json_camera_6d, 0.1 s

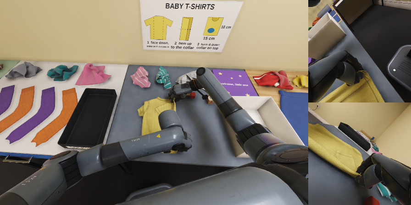R 123 -13 803, -24 58 78, -97 -19 -16, 0, tips 17 41 122, 24 58 124, 6 58 124, -13 54 121. L 107 215 629, -25 58 78, -97 -20 -16, 0, tips 17 -44 121, 25 -59 124, 6 -59 124, -13 -57 121. Base. Head -14 53. Camera 663, 0 -61 -79
{"right": {"position": [0.123, -0.013, 0.803], "rotation": [-0.051, 0.794, -0.606, -0.968, -0.188, -0.165], "gripper": 0.000, "thumb": [0.017, 0.041, 0.122], "index": [0.024, 0.058, 0.124], "middle": [0.006, 0.058, 0.124], "ring": [-0.013, 0.054, 0.121]}, "left": {"position": [0.107, 0.215, 0.629], "rotation": [-0.060, 0.791, -0.609, -0.967, -0.198, -0.161], "gripper": 0.000, "thumb": [0.017, -0.044, 0.121], "index": [0.025, -0.059, 0.124], "middle": [0.006, -0.059, 0.124], "ring": [-0.013, -0.057, 0.121]}, "base": [0.000, 0.000, 0.000], "head": [-0.248, 0.918]}

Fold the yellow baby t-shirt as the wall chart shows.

{"right": {"position": [0.123, -0.013, 0.803], "rotation": [-0.051, 0.794, -0.606, -0.968, -0.188, -0.165], "gripper": 0.029, "thumb": [0.017, 0.022, 0.124], "index": [0.025, 0.071, 0.125], "middle": [0.006, 0.071, 0.125], "ring": [-0.015, 0.069, 0.121]}, "left": {"position": [0.107, 0.215, 0.629], "rotation": [-0.060, 0.791, -0.609, -0.967, -0.197, -0.161], "gripper": 0.029, "thumb": [0.017, -0.022, 0.124], "index": [0.026, -0.071, 0.125], "middle": [0.006, -0.071, 0.125], "ring": [-0.014, -0.070, 0.121]}, "base": [0.000, 0.000, 0.000], "head": [-0.248, 0.918]}
